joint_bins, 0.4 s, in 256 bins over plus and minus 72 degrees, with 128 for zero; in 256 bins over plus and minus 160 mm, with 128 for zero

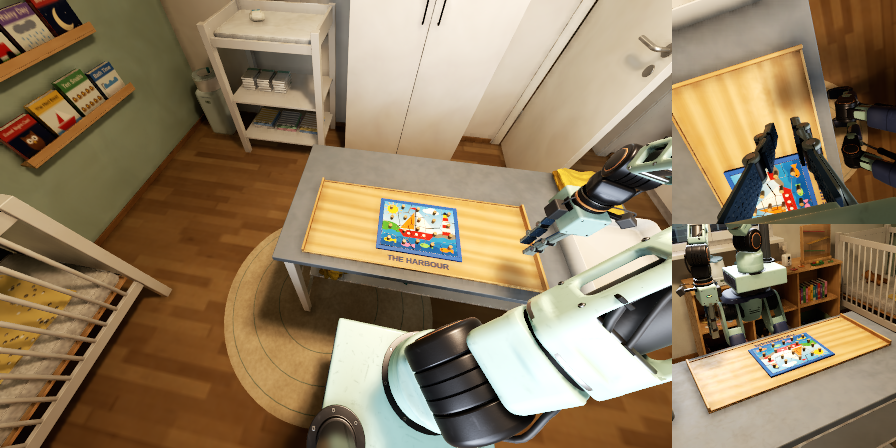R joints 58 36 25 103 -20 45 -113, 410 -309 146, 0 1 -100, -100 0 0, 24. Torso joints 362. Base. Camera -11 149 726, 54 11 -83, 20 -98 0

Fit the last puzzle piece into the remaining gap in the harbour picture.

129 128 128 127 128 128 127 43 128 128 128 128
